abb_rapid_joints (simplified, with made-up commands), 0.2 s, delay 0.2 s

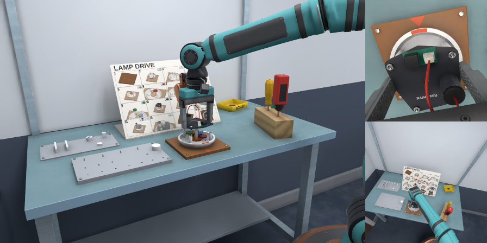R joints 8 -3 110 0 73 37, 614 -74 90, 0 0 -100, 70 72 0, 89. Base. Camera 369 840 410, 29 -90 -32, -95 -30 -3
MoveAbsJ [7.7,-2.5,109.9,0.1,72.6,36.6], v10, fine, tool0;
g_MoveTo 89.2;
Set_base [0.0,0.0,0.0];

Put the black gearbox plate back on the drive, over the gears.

MoveAbsJ [7.8,-2.3,110.2,0.3,72.0,36.9], v10, fine, tool0;
g_MoveTo 79.4;
